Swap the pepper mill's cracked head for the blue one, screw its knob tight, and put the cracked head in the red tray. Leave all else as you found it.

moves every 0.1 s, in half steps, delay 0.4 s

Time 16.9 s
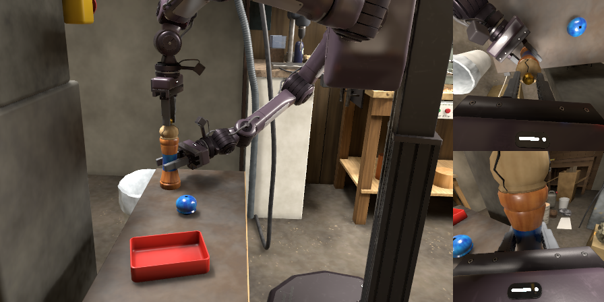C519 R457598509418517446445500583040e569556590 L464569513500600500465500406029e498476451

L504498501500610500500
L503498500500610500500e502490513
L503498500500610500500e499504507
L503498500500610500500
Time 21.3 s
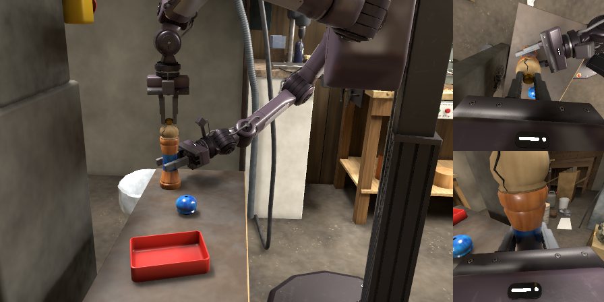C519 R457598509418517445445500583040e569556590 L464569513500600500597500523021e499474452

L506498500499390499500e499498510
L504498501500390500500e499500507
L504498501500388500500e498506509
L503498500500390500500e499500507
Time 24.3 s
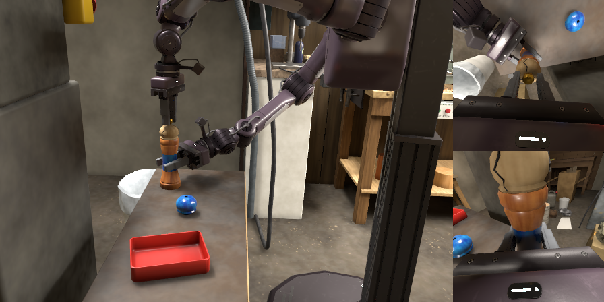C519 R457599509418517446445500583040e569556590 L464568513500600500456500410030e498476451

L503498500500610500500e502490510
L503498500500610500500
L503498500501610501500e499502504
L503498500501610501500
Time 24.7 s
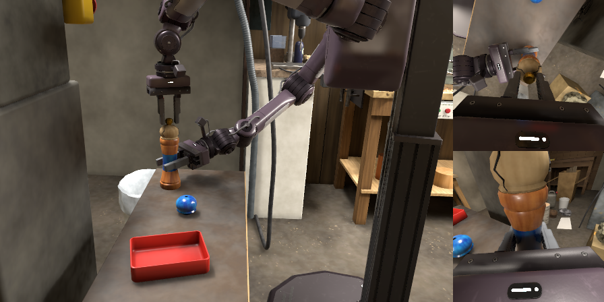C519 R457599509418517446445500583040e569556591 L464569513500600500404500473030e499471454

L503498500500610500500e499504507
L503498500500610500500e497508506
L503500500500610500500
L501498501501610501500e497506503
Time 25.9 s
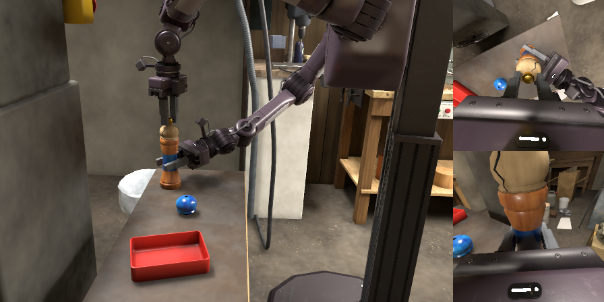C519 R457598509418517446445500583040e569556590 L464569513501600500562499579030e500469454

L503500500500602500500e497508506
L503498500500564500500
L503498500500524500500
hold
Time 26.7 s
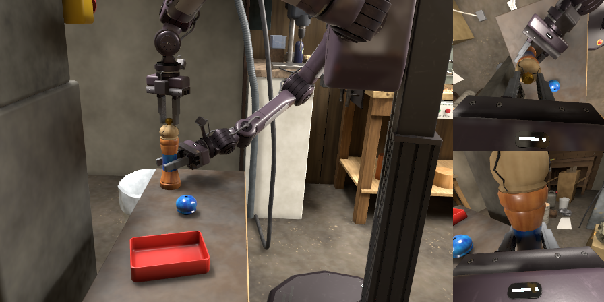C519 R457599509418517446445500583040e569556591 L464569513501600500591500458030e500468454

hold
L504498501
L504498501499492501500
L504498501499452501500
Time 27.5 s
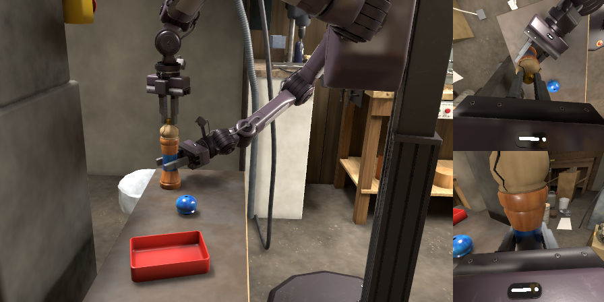C519 R457598509418516445445500583040e569556591 L464569513500600500594500465020e500468455

L503498500500388500500e494520500
L504498501500388500500e497504506
L504498501500390500500
L504498501499390499500e499500510
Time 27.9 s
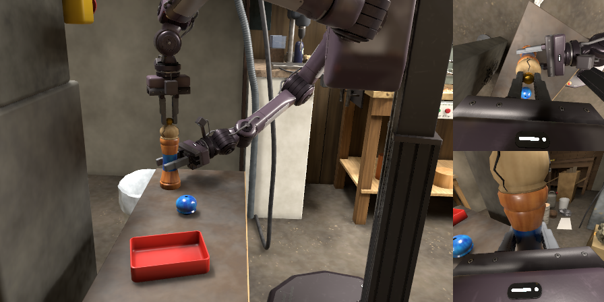C519 R457598509418517446445500583040e569556591 L464569513500600500591500542020e499474452

L503498500499390499500
L503498500499390499500e500496508
L503498500500388500500
L503498500499388501500e499498510
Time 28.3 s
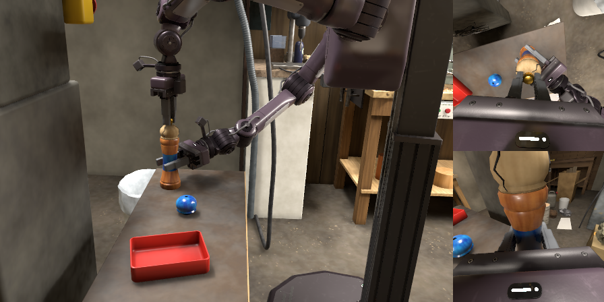C519 R457598509418517445445500583040e569555590 L464569513500600501529499596020e498476451

L503498500499390499500
L503498500499390499500e499500510
L503498500499390499500e499500510
L504496501499390499500e499498510
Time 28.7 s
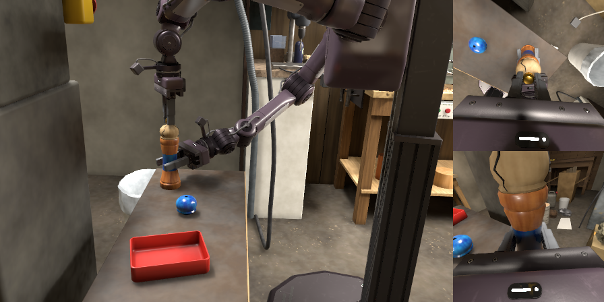C519 R457598509418517446445500583040e569556591 L464569513500600501448499586020e498476451

L504498501500390500500e499502507
L506498500500390500500e499500507
L504496498500388500500e499500507
L503498500500388500500e499500507
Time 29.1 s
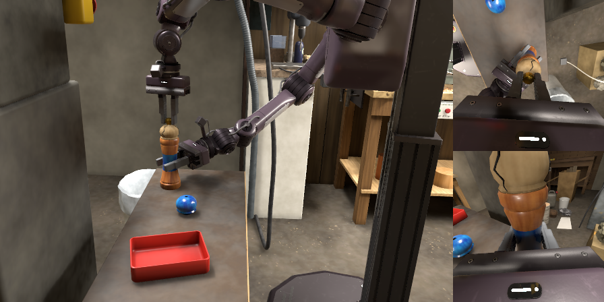C519 R457598509418517446445500583040e569556591 L464569513500600500402500519020e498476451

L503498500499390499500
L503496500499390499500e496514504
L503498500500396500510e499502504
L504498501500436500509
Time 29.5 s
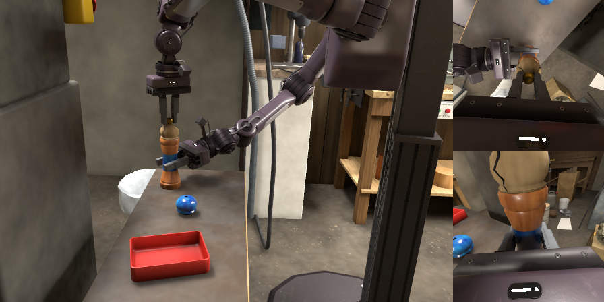C519 R457598509418517445445500583040e569556591 L464569513500600500420500440020e498475451

L504496501500478500500
hold
L503498500
hold
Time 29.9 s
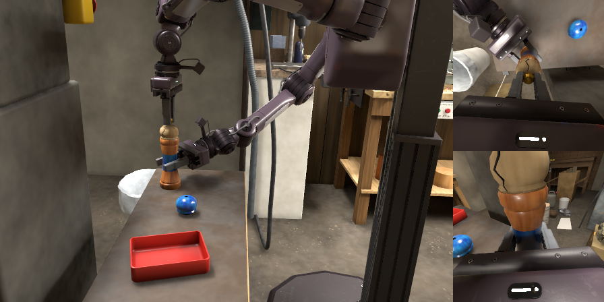C519 R457598509418517446445500583040e569555590 L464569513500600500484500401020e498477451

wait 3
L503498500500546500500
L503498500500592500500e504480514
L501498501500610500500
L503498503500610500500
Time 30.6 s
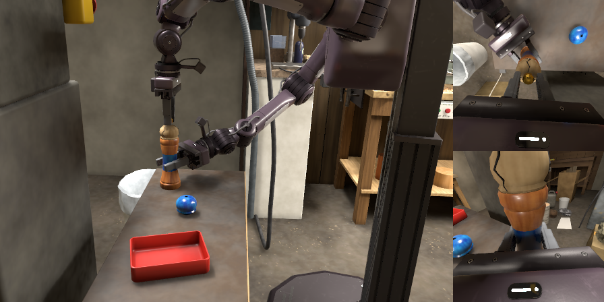C519 R457599509418517446445500583040e569555590 L464568513500600500488500401029e498477451

L504498501500610500500e507474517
L503498500501610501500
L503498500501612501500e502492510
L503498500500610500500
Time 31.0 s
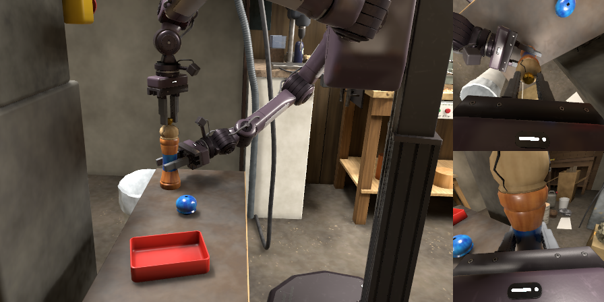C519 R457599509418517446445500583040e569556590 L464568513501600500430500429029e499473453

L503498500499610501500e497504506
L503498500500610503500e496510502
L503498500500610500500
L503498500500610500500e500498508
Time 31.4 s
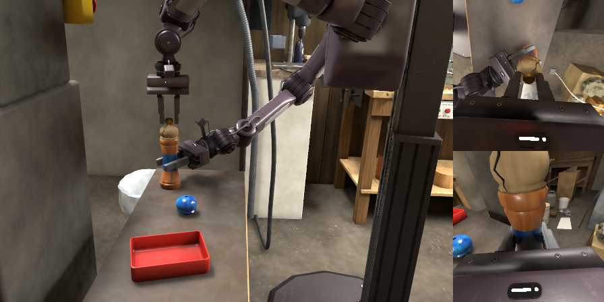C519 R457599509418517446445500583040e569556591 L464568513500600500400500504029e500469454

L503498500500610500500e499502507
L503498500500612500500e497508503
L501496501500610500500
L503498500500610500500e497504506
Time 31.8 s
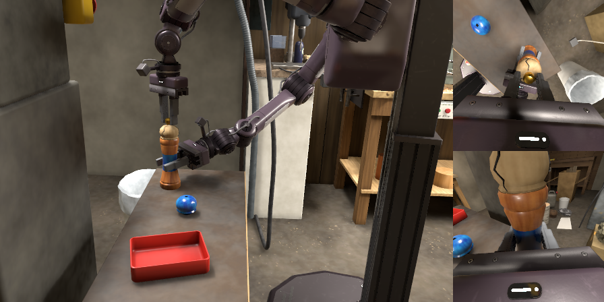C519 R457599509418517446445500583040e569556590 L464568513500600500436500577029e500468454

L504498501501610501500e496510502
L503500500500610500500e497506503
L503498500500610500500e499504504
L503498500500610500500
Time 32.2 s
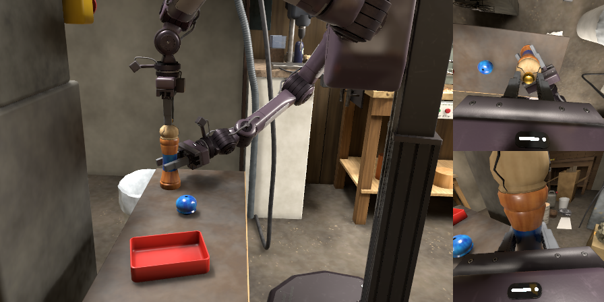C519 R457599509418517446445500583040e569556591 L464568513500600500514500599029e500468455

L503498500500610500500e499502507
L503498503501612501500
L503500500500610500500e499504504
L503496500499602501500e497506506
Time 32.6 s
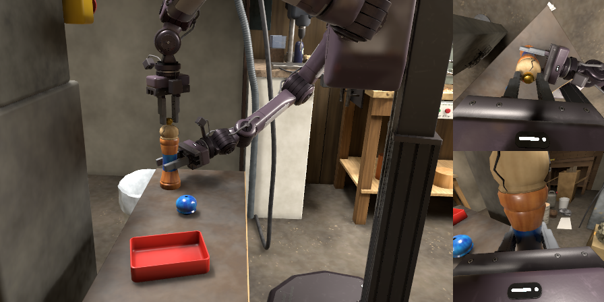C519 R457599509418517446445500583040e569556590 L464568513500600500583500556029e500469454

L503498500500564500500
L503498500500524500500
hold
L504498501500500500471
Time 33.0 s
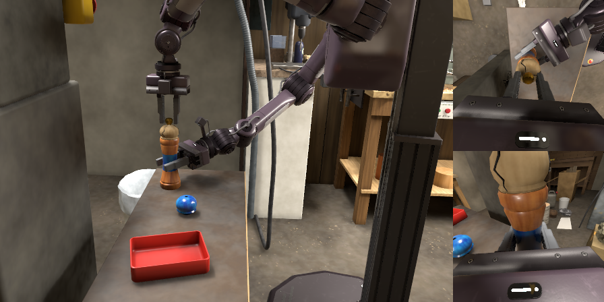C519 R457599509418517446445500583040e569556591 L464568513500600500597500477029e500468455

hold
hold
hold
hold
hold
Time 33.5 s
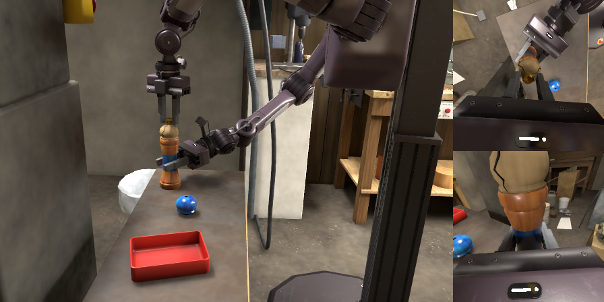C519 R457599509418517446445500583040e569556591 L464568513500600500591500458029e500468455

L503498500500492500500
L503498500500452500500
L503498500500412500500
L503498500500394500500
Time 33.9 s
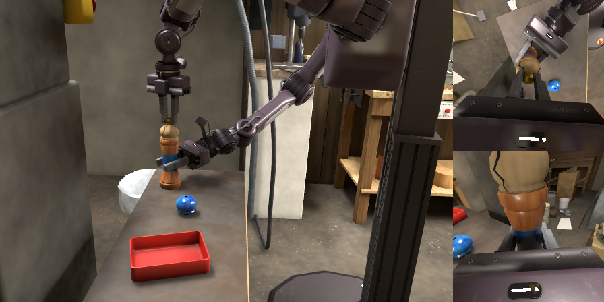C519 R457598509418517445445500583040e569556590 L464568513500600500591500458020e500468455

L503498500500390500500
L503498500500390500500
L503498500500390500500e494520503
L503498500500388500500e499504504
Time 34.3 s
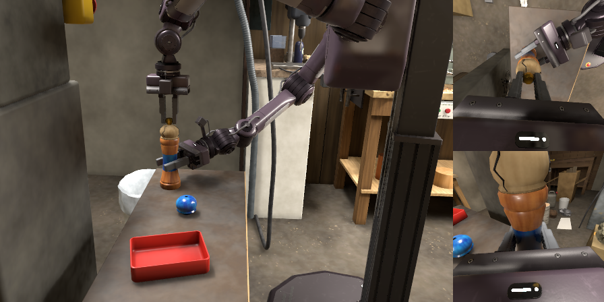C519 R457598509418517446445500583040e569556591 L464568513500600500600500502020e500470453

L504498501500390500500e499502507
L504498501500390500500e499498510
L504498501500390500500
L503498500500390500500e499502507
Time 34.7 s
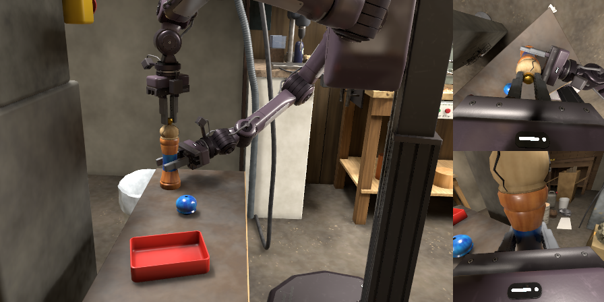C519 R457598509418517446445500583040e569556591 L464568513500600500566500576020e498475451

L503498500500390500500e499500507
L504498501500390500500e499500507
L504498501500388500500e498504509
L503498500500390500500e499502507
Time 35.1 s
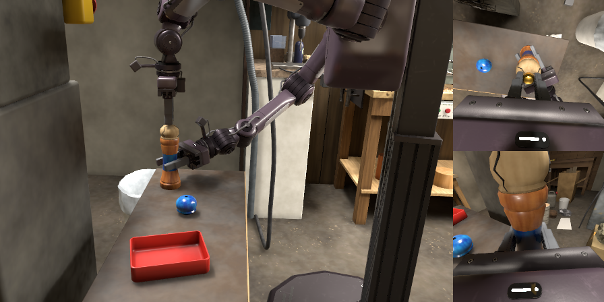C519 R457598509418517446445500583040e569556591 L464568513499600500488500599020e498476451

L503498500501390499500e499502507
L503498500501388499500e499500507
L504498501500390500500
L504498501500390500500e499502507
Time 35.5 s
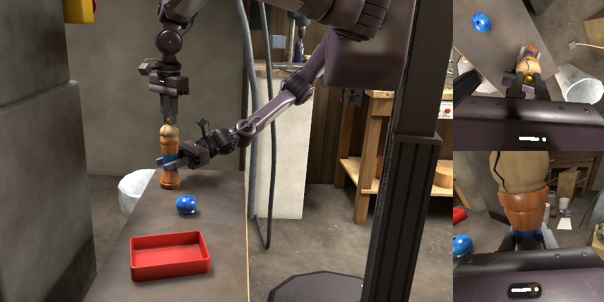C519 R457598509418517445445500583040e569556591 L464568513499600500418499558020e498475451

L503498500500390500500
L503498500500390500500e499500507
L503498500500388500500
L503498500500388500500e497512503
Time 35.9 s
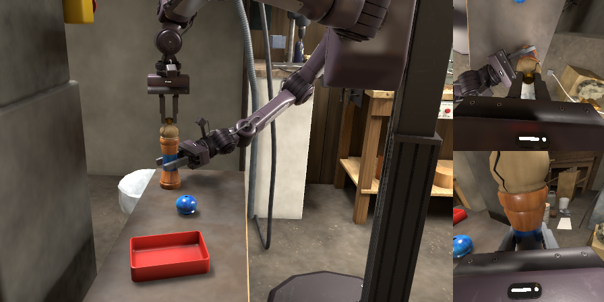C519 R457598509418517445445500583040e569556591 L464568513499600500402499478020e498476451

L503498500500398500510
L503498500500436500509
hold
hold
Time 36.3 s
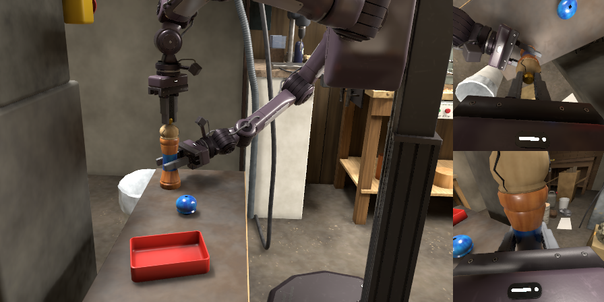C519 R457598509418517445445500583040e569555590 L464568513500600500451500413020e498476451

L504498501500500500500
hold
hold
hold
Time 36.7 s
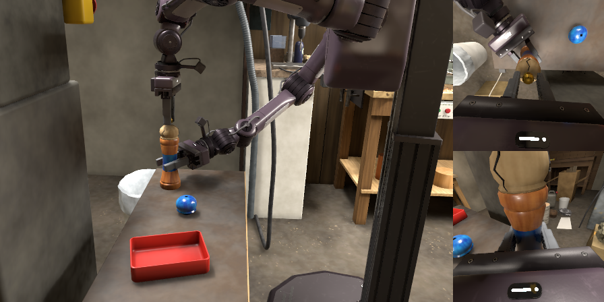C519 R457599509418517446445500583040e569556591 L464568513500600500488500401029e498479451

hold
L501498501500546500500
L501498501500594500500e503480508
L503496500500610500500
L504496501500610500500
L504498501500610500500e505478512
L503498500500610500500
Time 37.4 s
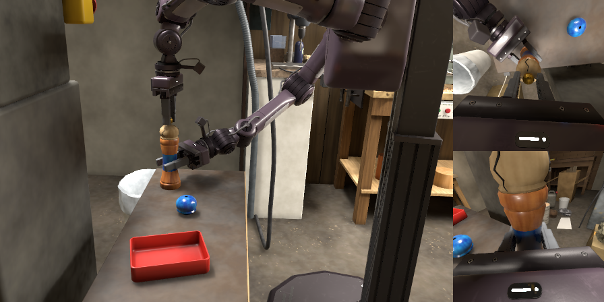C519 R457599509418517446445500583040e569556591 L464568513500600500465500406029e498478451

L503498500500610500500
L501498501500610500500e505478515
L503498500500610500500e502488513
L504498501500610500500
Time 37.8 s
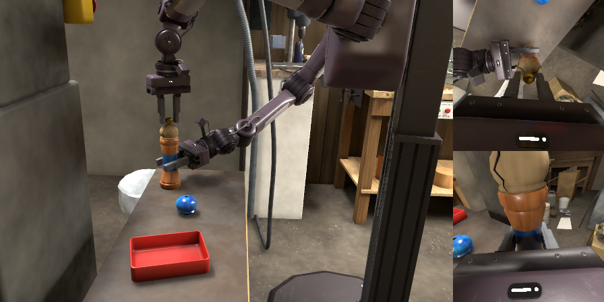C519 R457599509418517446445500583040e569556591 L464568513500600500407500463029e499473452

L503500500501610501500e499504504
L501498501501610501500e497508500
L503498500499610501500e499504504
L503498500499610501500e499502507
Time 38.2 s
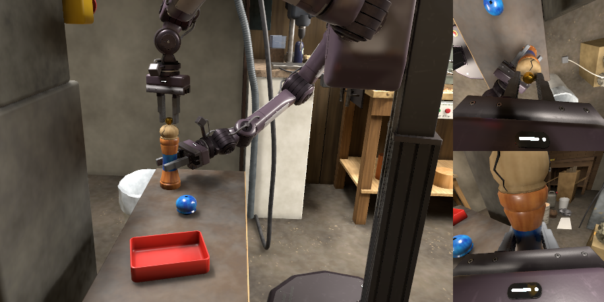C519 R457598509418517446445500583040e569555590 L464568513501600500410501544029e500468454

L503498500500612500500
L503498500500610500500e499502504
L503498500500610500500e497506503
L503498500500610500500e497508503
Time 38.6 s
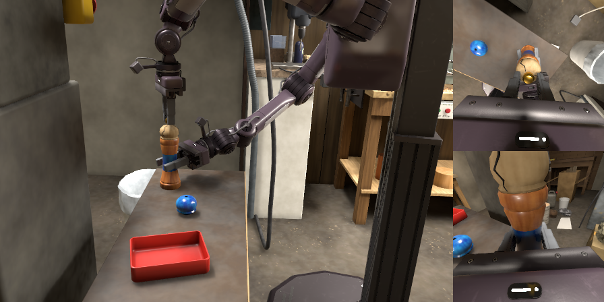C519 R457599509418517446445500583040e569556590 L464568513500600500473500596029e500468454

L501498501500610500500e497508503
L504498501500610500500
L503498500500610500500e500498506
L503498500500612500500
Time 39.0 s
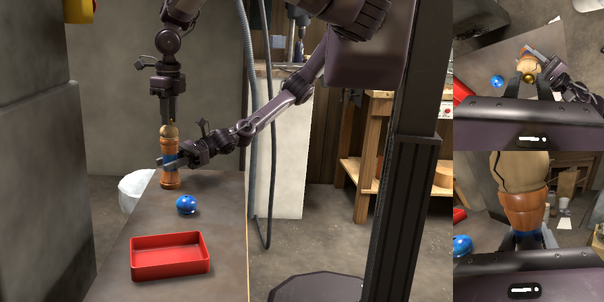C519 R457598509418517446445500583040e569556590 L464568513500600500553500585029e500468454

L503498500500610500500e497506503
L503498503501602501500
L503500500500564500500
L503498500500524500500
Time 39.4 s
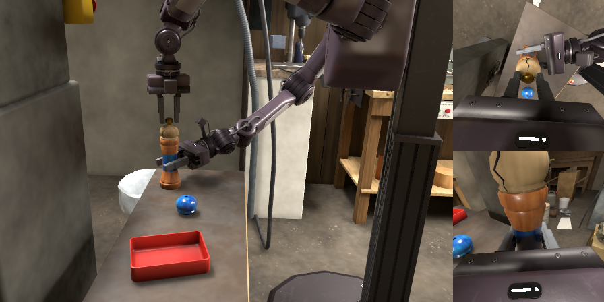C519 R457598509418517446445500583040e569556591 L464568513500600500598500518029e500468454

hold
L503498500500500500471
hold
hold
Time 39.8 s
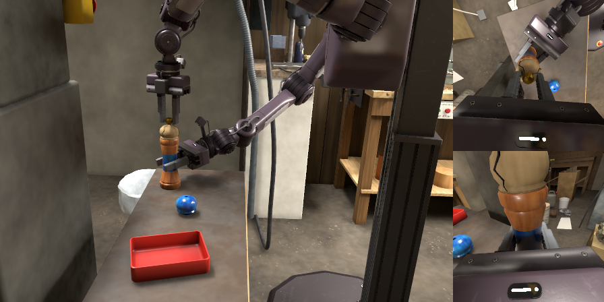C519 R457599509418517446445500583040e569555590 L464568513500600500591500459029e501467455

hold
hold
hold
L504498501499492501500
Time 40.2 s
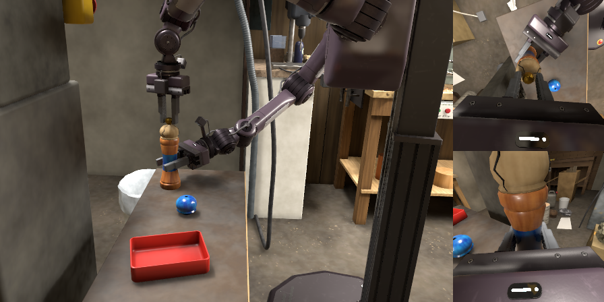C519 R457598509418517445445500583040e569556590 L464568513500600500591500458021e501467455

L504498501500452500500
L503498500500412500500
L503498500500394500500
L503498500500390500500
L503498500500390500500
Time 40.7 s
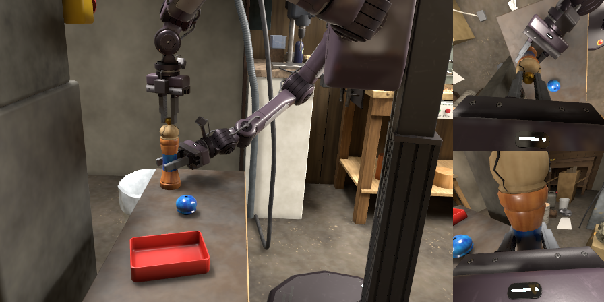C519 R457598509418517445445500583040e569556590 L464568513500600500592500460020e501467455

L503498500500390500500
L504498501500390500500e497512503
L503498500500388500500e499502507
L504498501500388500500e499500507
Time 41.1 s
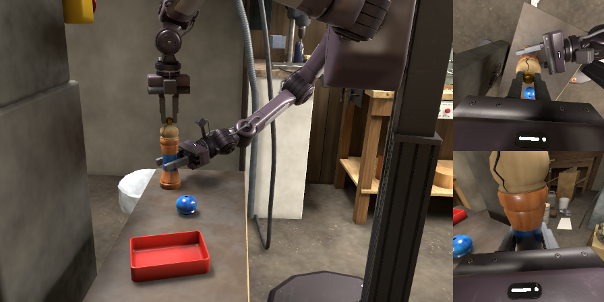C519 R457598509418517445445500583040e569556590 L464568513500600500595500533020e499472452

L503498500500390500500e499500507
L503498500500390500500e499500507
L503498500500390500500e499502507
L504498501500390500500e499502507
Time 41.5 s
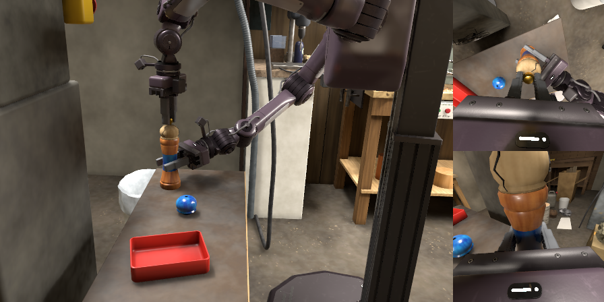C519 R457598509418517446445500583040e569556591 L464568513500600500539500592020e498475451

L504496501501388499500e499502507
L504496501501390499500e499502507
L503498500500390500500e498504509
L503498500500390500500e499500507
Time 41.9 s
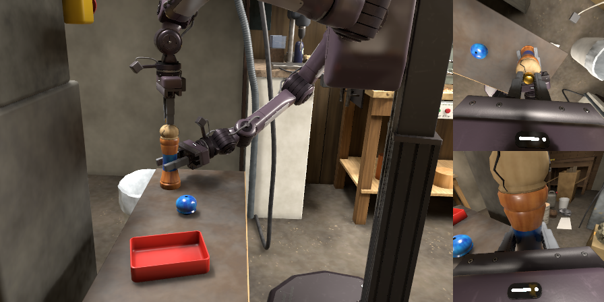C519 R457598509418517446445500583040e569556590 L464568513499600500458500591020e498475451

L503498500500388500500e499502507
L504496501500388500500e499502507
L504496501500390500500e498504509
L503498500501390499500e497506506
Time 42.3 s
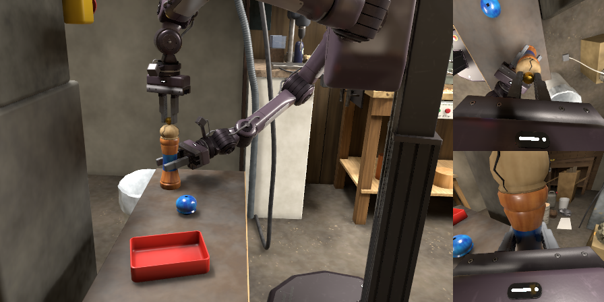C519 R457598509418517446445500583040e569556591 L464568513500600500405499530020e499475451

L503498500501388499500e499504504
L503496500500390500500
L503496500500398500500e496516502
L503496500500436500500
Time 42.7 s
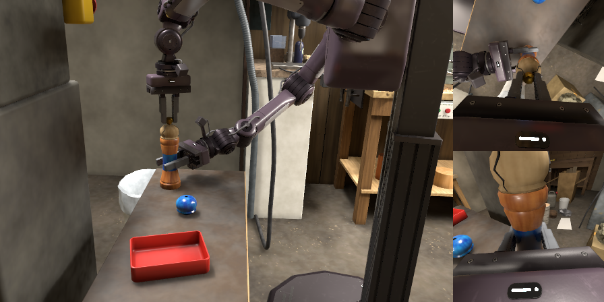C519 R457598509418517445445500583040e569556591 L464568513499600500414499449020e498475451

L503492500500478500500
hold
hold
L504496501500500500500
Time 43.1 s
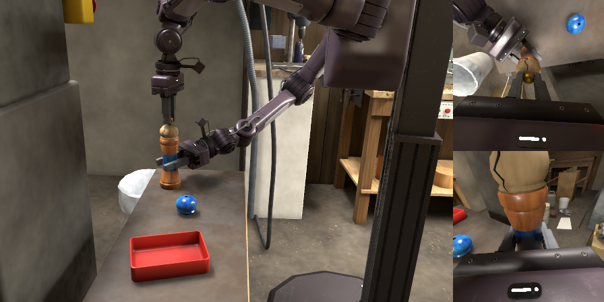C519 R457598509418517446445500583040e569556591 L464568513500600500478500402020e498477451

hold
L501494501
L503478500500502500500e505480507
L507460498500506500500e509464505
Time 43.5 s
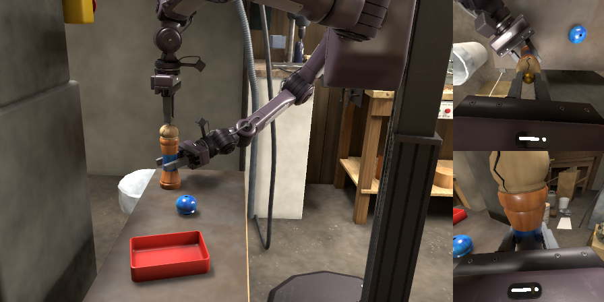C519 R457599509418517446445500583040e569556590 L464567513500600500488500401020e498477450

L518462489500512500500e509470490
L533482476500518500500e509484473
L546520461500530500500
L557552452500540500500
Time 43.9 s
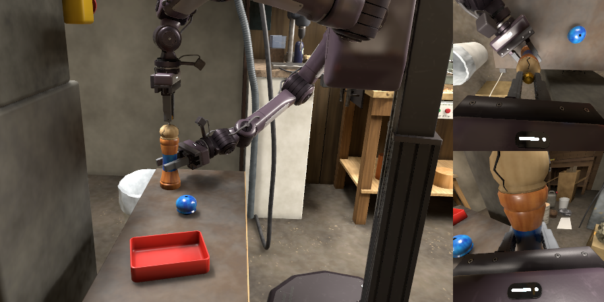C519 R457599509418517446445500583040e569556591 L464565513500600500488500401020e499475451

L560572452500546500500
L556578456500550500500
L549582461500550500500
L546586464499550501500
